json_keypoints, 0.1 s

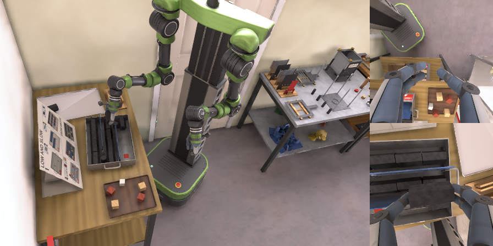R 419 -300 141, 7 -24 -97, -66 -74 14, 74, tips 0 -45 145, 12 45 146, -12 45 146. L 340 222 201, 0 0 -100, 64 77 0, 21, tips 0 20 146, 12 -18 146, -12 -19 147. Base. Camera 1219 543 1484, -60 -27 -76, -56 81 16
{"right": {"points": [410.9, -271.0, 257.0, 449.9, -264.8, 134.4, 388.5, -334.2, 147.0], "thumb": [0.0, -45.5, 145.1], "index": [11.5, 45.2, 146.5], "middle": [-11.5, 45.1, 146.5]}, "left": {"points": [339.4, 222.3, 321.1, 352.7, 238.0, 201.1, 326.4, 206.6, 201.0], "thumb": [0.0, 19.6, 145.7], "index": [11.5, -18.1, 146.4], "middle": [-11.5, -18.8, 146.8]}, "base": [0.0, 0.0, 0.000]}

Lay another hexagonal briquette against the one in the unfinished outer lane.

{"right": {"points": [404.6, -189.6, 253.6, 440.1, -188.5, 132.3, 387.1, -246.4, 142.1], "thumb": [0.0, -24.0, 142.2], "index": [11.5, 27.3, 144.6], "middle": [-11.5, 26.2, 144.5]}, "left": {"points": [339.6, 222.1, 321.1, 352.8, 237.6, 201.1, 326.7, 206.5, 201.1], "index": [11.5, -18.6, 146.4], "middle": [-11.5, -18.9, 146.8]}, "base": [0.0, 0.1, 0.000]}
